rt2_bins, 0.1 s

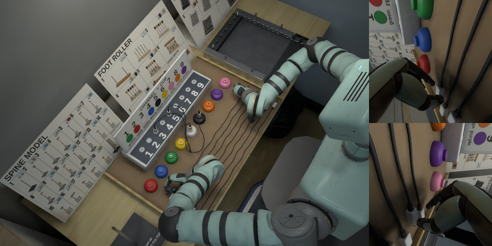R 434 -275 30, 1 -71 -71, 100 1 0, 12, tips 13 22 104, 13 57 105, 6 36 62. L 435 257 29, -5 71 -71, -100 -7 0, 12, tips 13 -22 104, 13 -57 105, 5 -37 62. Base. Camera 161 461 1273, 29 -34 -90, -83 -56 -5

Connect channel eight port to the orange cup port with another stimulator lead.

0 128 128 127 128 128 128 218 128 128 128 128 128 128 128 128 128 128 128 127 128 128 128 217 128 128 128 128 128 128 128 128 128 128 128 128
